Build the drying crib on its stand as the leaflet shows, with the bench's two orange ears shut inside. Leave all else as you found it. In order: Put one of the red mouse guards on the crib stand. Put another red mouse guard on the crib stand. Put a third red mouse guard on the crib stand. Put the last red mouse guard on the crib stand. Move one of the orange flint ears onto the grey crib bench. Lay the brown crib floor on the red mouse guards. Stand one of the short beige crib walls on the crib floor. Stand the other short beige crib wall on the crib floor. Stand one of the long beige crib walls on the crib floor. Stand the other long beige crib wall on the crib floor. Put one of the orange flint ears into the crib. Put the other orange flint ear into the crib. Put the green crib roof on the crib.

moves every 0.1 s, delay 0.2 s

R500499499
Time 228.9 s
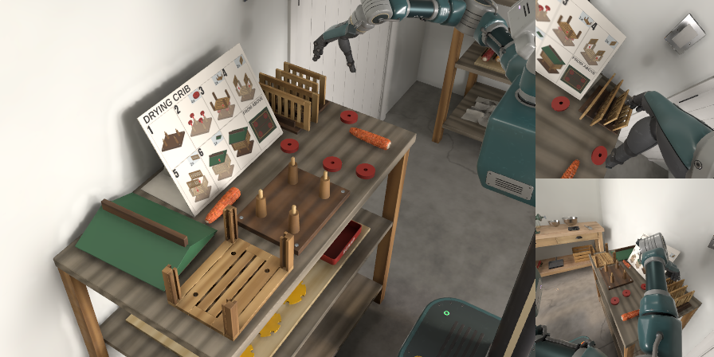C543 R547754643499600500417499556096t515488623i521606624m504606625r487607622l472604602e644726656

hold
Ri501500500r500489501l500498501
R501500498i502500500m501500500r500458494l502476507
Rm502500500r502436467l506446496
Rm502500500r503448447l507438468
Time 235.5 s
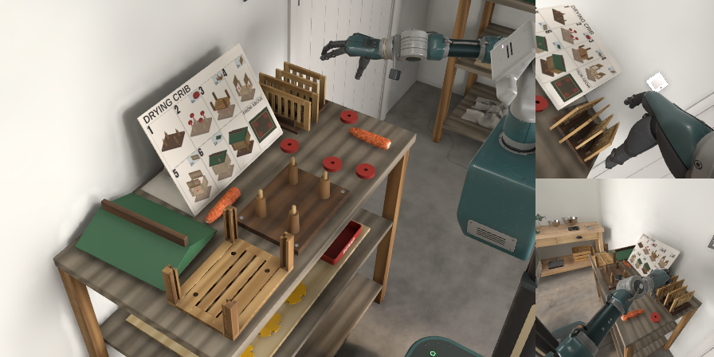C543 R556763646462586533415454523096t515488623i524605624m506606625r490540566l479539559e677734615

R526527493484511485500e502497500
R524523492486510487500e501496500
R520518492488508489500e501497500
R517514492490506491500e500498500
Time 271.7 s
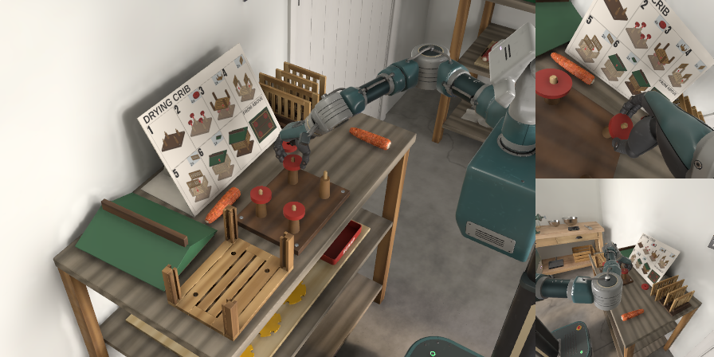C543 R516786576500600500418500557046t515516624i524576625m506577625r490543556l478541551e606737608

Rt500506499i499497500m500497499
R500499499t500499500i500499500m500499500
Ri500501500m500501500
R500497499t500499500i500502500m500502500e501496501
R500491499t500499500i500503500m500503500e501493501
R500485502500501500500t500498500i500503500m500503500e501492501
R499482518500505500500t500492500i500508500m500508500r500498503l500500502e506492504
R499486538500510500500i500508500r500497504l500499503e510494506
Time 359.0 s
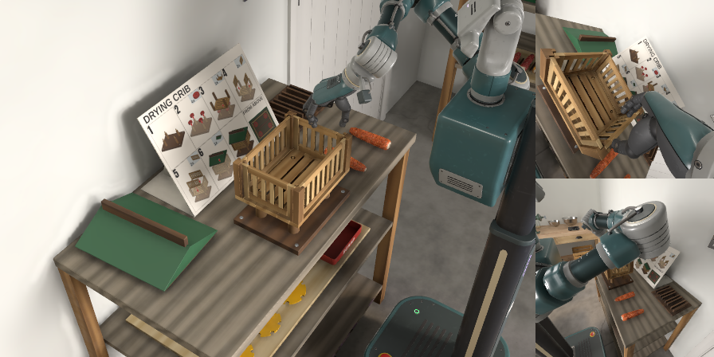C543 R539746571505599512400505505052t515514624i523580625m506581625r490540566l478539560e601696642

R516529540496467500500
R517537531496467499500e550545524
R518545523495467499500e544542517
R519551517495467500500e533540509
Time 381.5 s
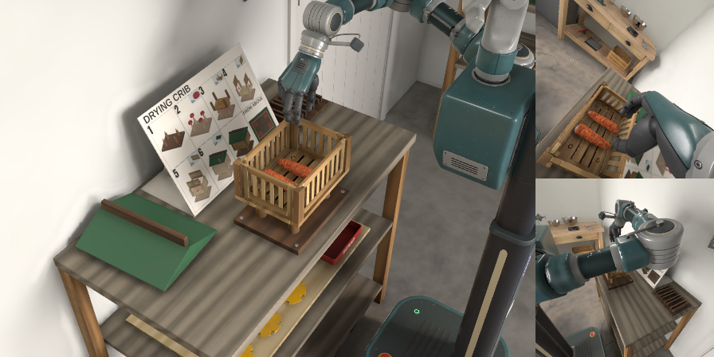C543 R520734558500600500443500418045t515517624i524577625m507577625r490540566l479539560e588695638

hold
hold
B500503500
B500511500
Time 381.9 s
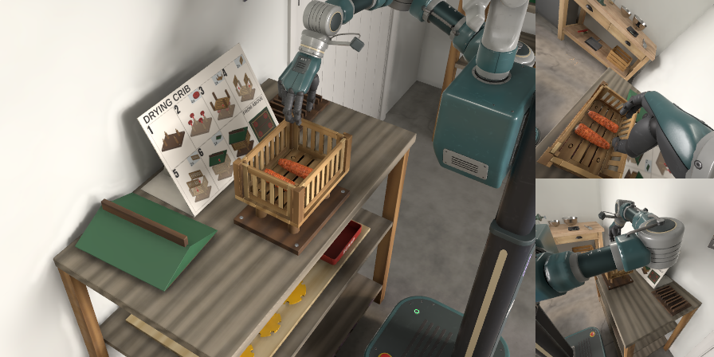C543 R520734558500600500443500418045t515517624i524577625m507577625r490540566l479539560e588695638

B499522501
B499534501
B499545501
B500554501
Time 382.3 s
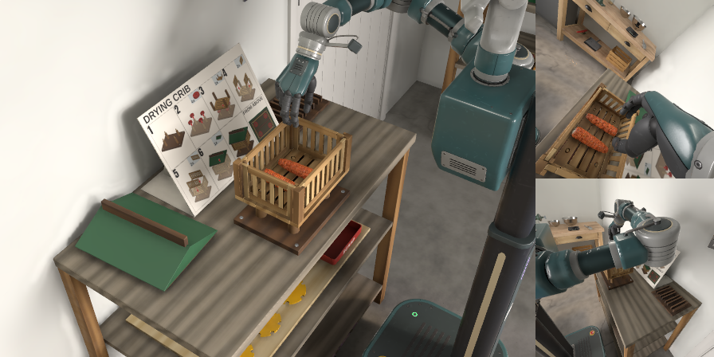C543 R515734550500600500443499417045t515517624i524577625m507577625r490540566l479539560e584695631

B500560502
B500564502
B500567502
B500568501
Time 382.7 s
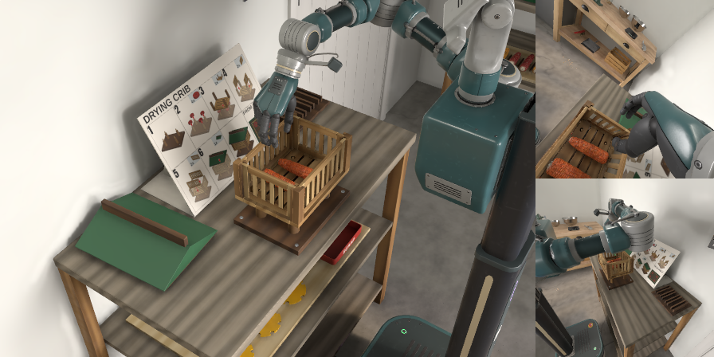C543 R501734530500600500444500417045t515517624i524577625m507577625r490540566l479539560e570695612

B500567501
B499563501
B499558502
B499551502
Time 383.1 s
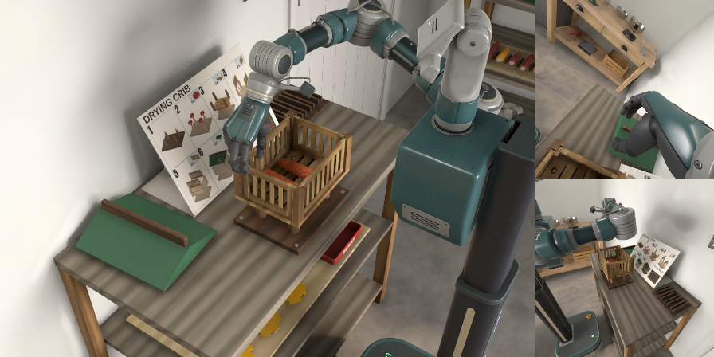C543 R486734507500600500444500417045t515517624i524577625m507577625r490540566l479539560e555695591

B500543501
B500533500
B500522500
R502499501500500500500 B500510500
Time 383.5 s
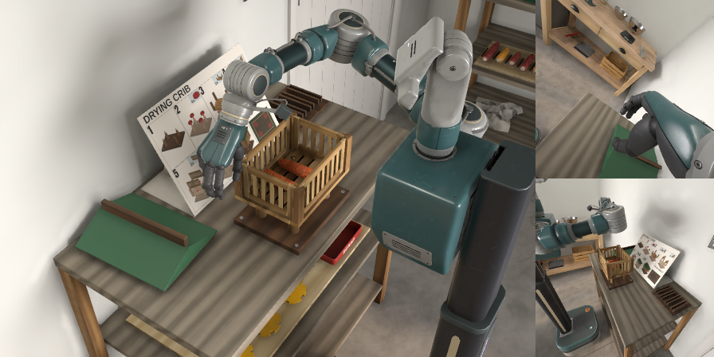C543 R476734493500600500444500417045t515517624i524577625m507577625r490540566l479539560e544695575

hold
hold
hold
hold
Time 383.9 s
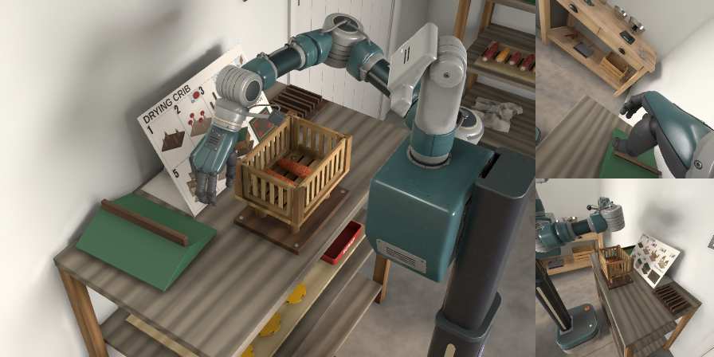C543 R476734493500600500444500417045t515517624i524577625m507577625r490540566l479539560e543695573

hold
hold
hold
hold
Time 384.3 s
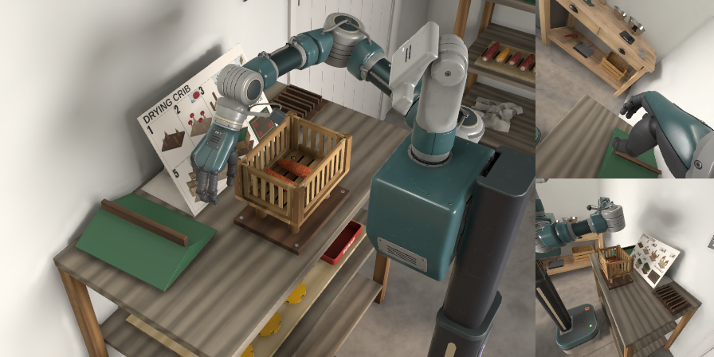C543 R476734493500600500444500417045t515517624i524577625m507577625r490540566l479539560e543695573

R495505502501500501500t500502500i500499500m500498500
R488510506501500502500t500503500
R476520512502499503500t500510499i500495500m500495499r500500498l500500498
R467528518503499505500t500502500i500499500m500499500r500500499l500499500
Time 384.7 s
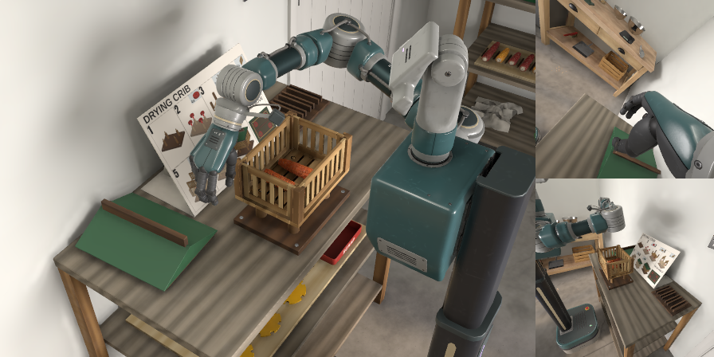C543 R474735494499600501444500417043t515518624i524576625m507576625r490540566l479539560e542697573

R459534523504499506500t500508499i500496500m500496499r500500499l500500499e490520495
R456536526505499507500t500496500i500501500m500501500r500500501l500500501
R454536527505499508500
R454537526505499508500
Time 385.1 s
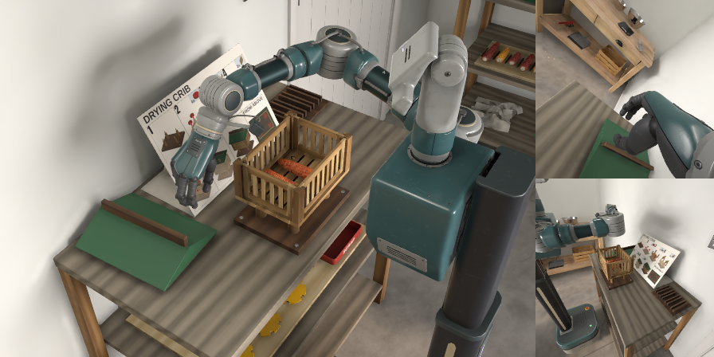C543 R456750505490599506446500416035t515523624i524573625m507573625r490540565l478539559e538704571

R453535527504499508500t500498501
R452534528505499508500e482523481
R453532527505499508500e483522478
R456531525505499507500e483524474
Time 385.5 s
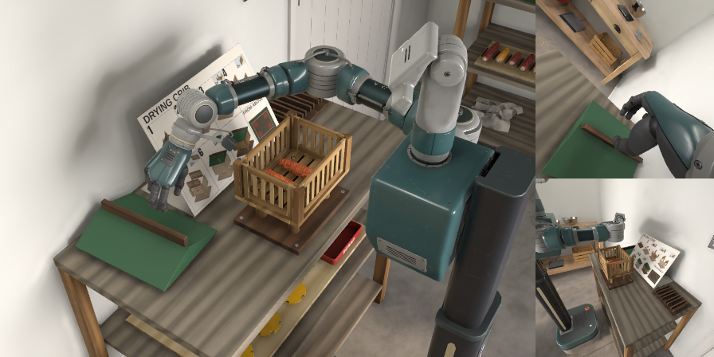C543 R437764517481597512447500415040t515519625i524574625m507575625r490540566l478539560e532715566

R466530519503499506500e485523476
R477529513502499504500
R489522506
R496516501
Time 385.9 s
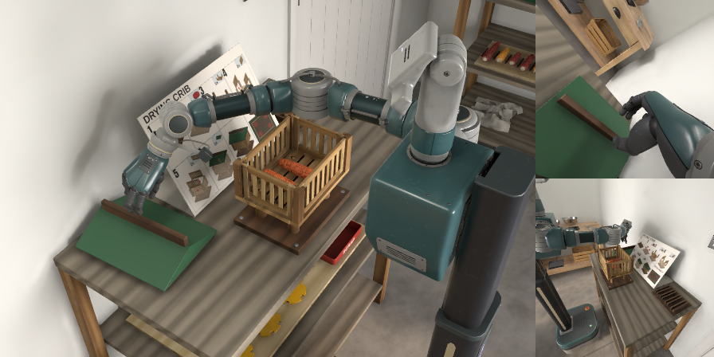C543 R425775525475596515448500414040t515520625i524574625m507575625r490540566l478539560e526723557

R500507499
R501502499
R501499499
hold
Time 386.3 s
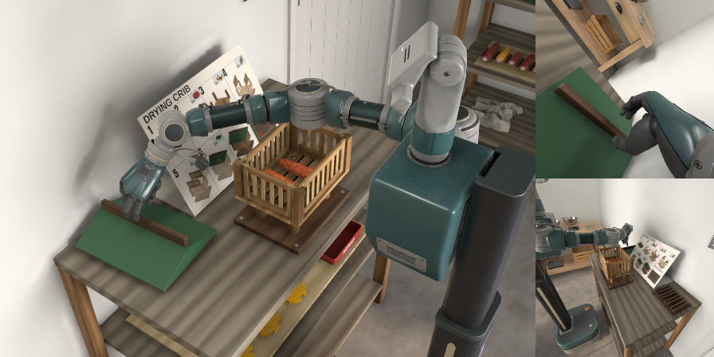C543 R423779526474595516449500414040t515520625i524574625m507575625r490540566l478539560e526726555

hold
hold
hold
R502499499
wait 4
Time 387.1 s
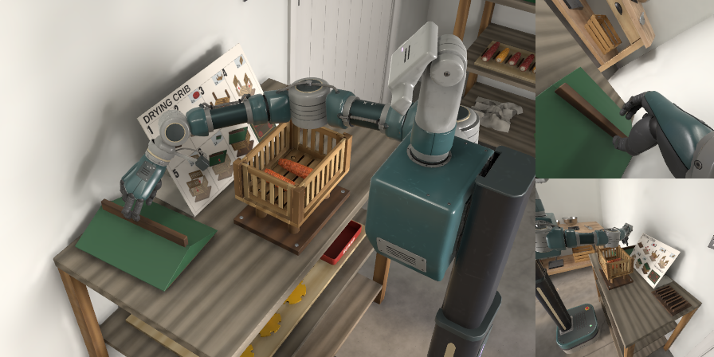C543 R424779526474595516449500414040t515520625i524574625m507575625r490540566l478539560e526726556

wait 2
R501506499t500505499i500495500m500496500
R501514499
R501523499t500505500m500496501
R501525499501500501500t500502500i500499500m499500500
R501520500t500509498i499496499m500496499r500500498l501500498
R501513499t500501500i500499500m500498500r499500500l501500500
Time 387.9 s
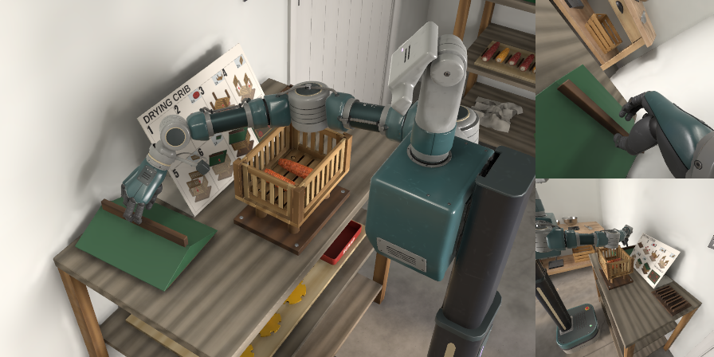C543 R424785526474595516449500414031t515524624i524570625m506571625r490540566l478539560e526731554

R501505499t500507498i500496499m500495499r500500499l500500499
Rt500496501i500501501m500500501r500500501l500500501
hold
hold
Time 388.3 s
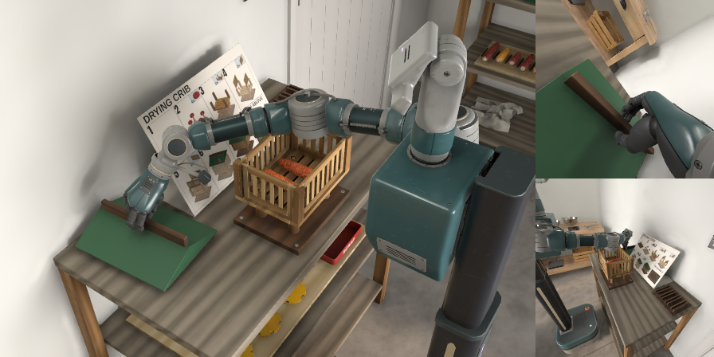C543 R424790526473595516449500414022t516530623i524567625m506567625r490540565l479539559e526733554

Rm500501500
Rt500504501i500494500m500495500
hold
Rt500505500i500494500m500495500
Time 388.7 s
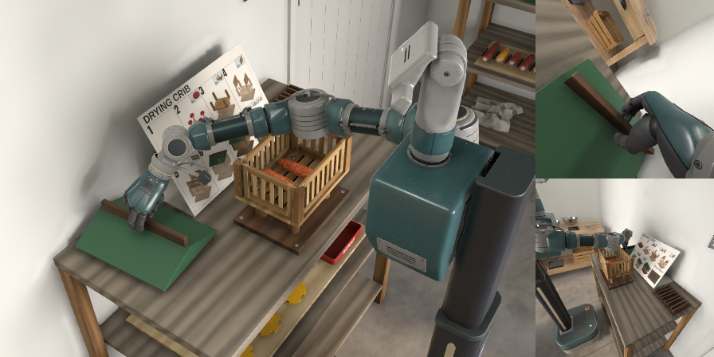C543 R424790526473595516449500414027t515526624i523568626m506568625r490540566l479539560e526733554

Rt500506500i500494500m500494500
Rt500506500m500495500
Ri500499500m500499500
Rt499506499i500501499
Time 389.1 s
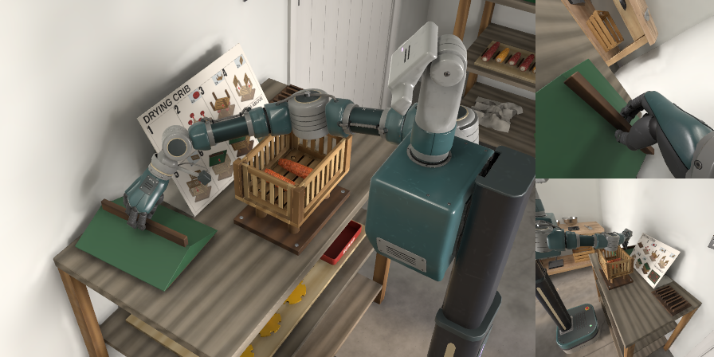C543 R423790526473595516449500414012t516533625i524560626m506560626r490540566l479539560e526733554

Rt500510497i499493498m500494498r500500499l500500499
R501500499t502519493i498486496m499488495r500500497l500500497
Rt503526488i497482493m499484492l501500497
R501496499t503527488i497484494r500500497
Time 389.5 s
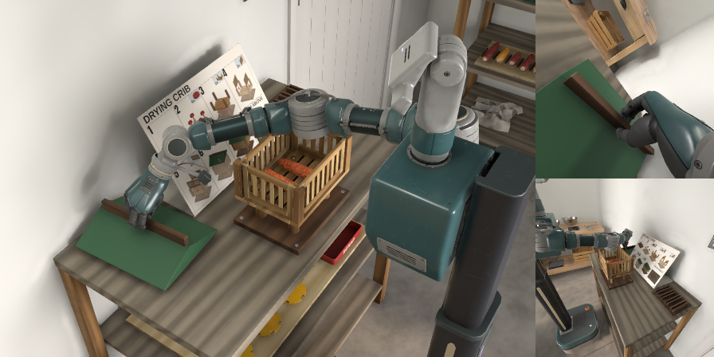C543 R424790526473595516449500414009t515535625i523560626m506560626r490540565l478539559e526733554

R501489498500501500500t503528488i498484494r500500497l501501498
R502477495500503500500m499486494l501500498e500485505
R505465490500505500500r500500497l500500498e500476509
R507454483500510500500r500500497l500500498e502467511
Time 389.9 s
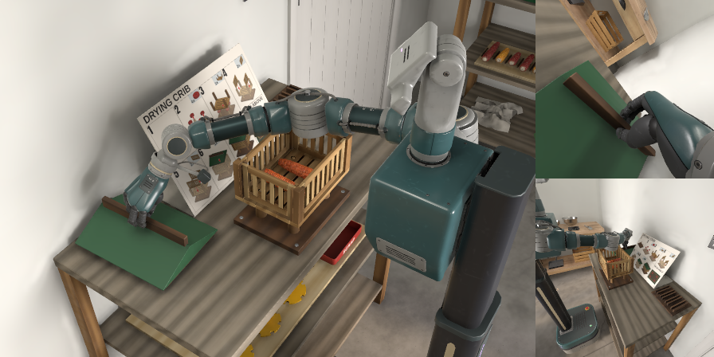C543 R424787526474595517447500415008t515535624i524558626m506559625r490540561l479540555e526730555

R510448475500515500500e500459508
R512444469500518500500t504528487r500501497l500501498e500451503
R513444468500520500500
R516447473500521500500
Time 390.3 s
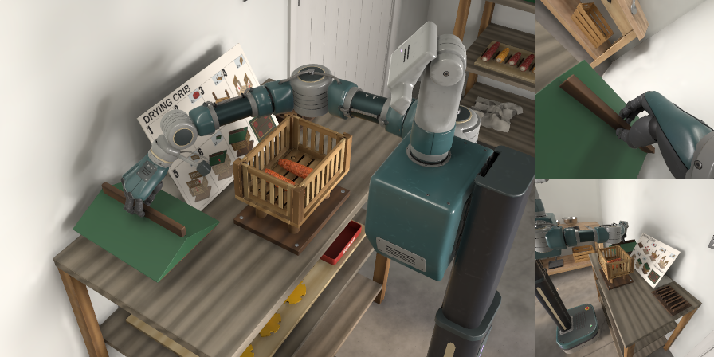C543 R427765516478595522430500428008t515535624i525558626m506559626r490540558l479540553e527714559

R519451480499522500500r500501499l500501499
R524456490499522499500
R528460499500523499500e512461501
R531465508500523500500t504528488r499501499l500501499e515463504
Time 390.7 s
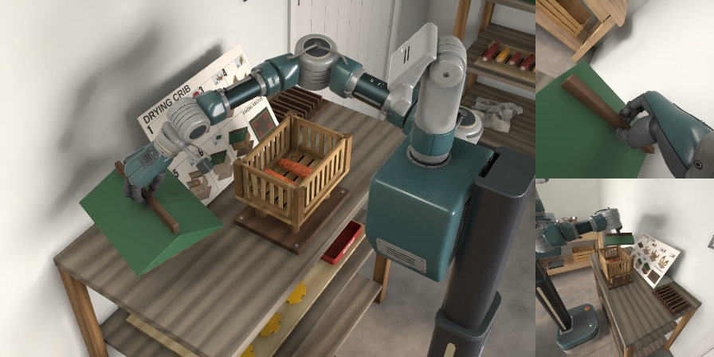C543 R434748509484595527414500448008t515535624i525558626m506559626r490541557l478541552e529696558

R534470515500523500500e519467508
R536475521500522499500e522473512
R538477526500522499500e524476514
R540479530500523499500e527478516
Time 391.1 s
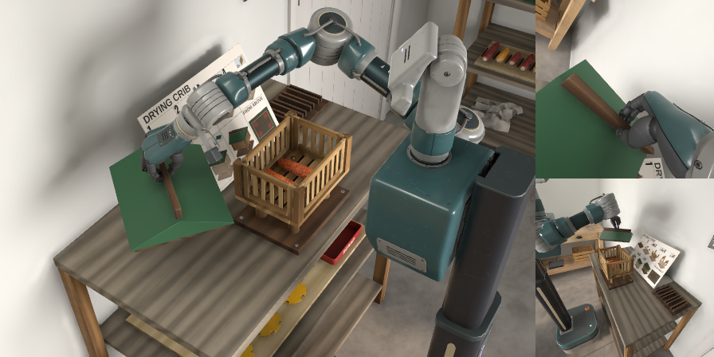C543 R447736515493595530403500477008t515535624i525558626m506559626r490542556l478542551e537682561

R542481534500523499500e530481517
R543483537500523499500e532484518
R544485540500522499500e534486519
R544486540501522499500e535488519
